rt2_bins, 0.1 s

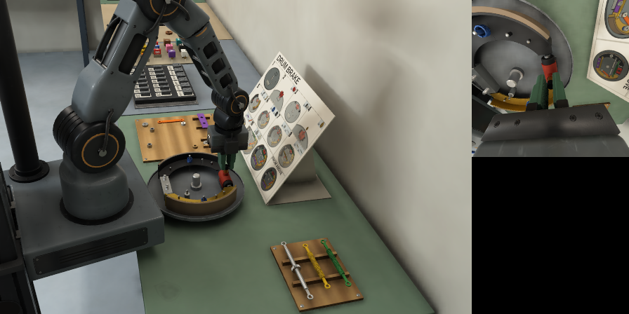R 408 63 95, 0 0 -100, 98 -19 0, 12. Base. Camera -72 -845 807, 41 72 -56, 89 -45 7

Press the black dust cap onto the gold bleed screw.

0 128 128 126 128 128 128 254 128 128 128
